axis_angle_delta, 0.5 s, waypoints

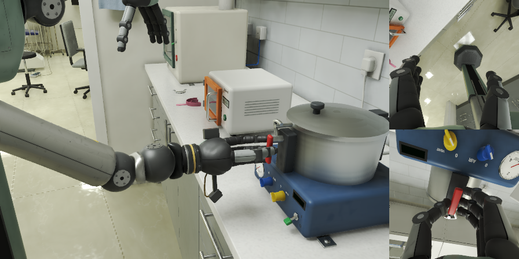R 751 239 1052, 71 71 0, -66 66 -34, 14, tips 0 -15 145, 23 24 149, 0 17 147, -23 13 147. L 381 300 1244, 0 0 -100, 0 -100 0, 126, tips 0 76 145, 23 -74 147, 0 -74 147, -23 -74 147. Camera 957 -381 1369, -48 78 -39, 85 52 0

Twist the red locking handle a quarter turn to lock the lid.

right position: 1.2 -1.1 0.3; rotation: -0.70 -0.71 -0.02 22.9; gripper: 0.0; thumb: 0.0 2.0 -1.1; index: 0.0 -2.5 -0.9; middle: 0.0 -1.4 -0.6; ring: 0.0 -1.0 -0.3
left position: 0.2 0.0 0.0; rotation: 1.00 -0.02 -0.07 0.1
